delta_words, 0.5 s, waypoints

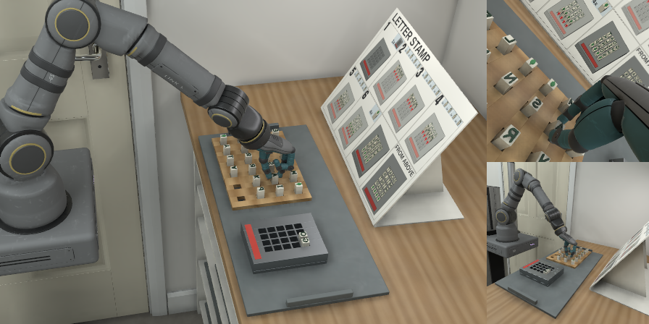R 93 871 1050, 0 100 0, 98 0 21, 4, tips 13 26 105, 14 48 107, 5 36 62. Base. Camera 913, 2 63 78, 100 -3 0

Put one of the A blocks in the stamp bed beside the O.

R right 3 up 36 near 15 close 4t501513496i502487495m500500495 B500500500
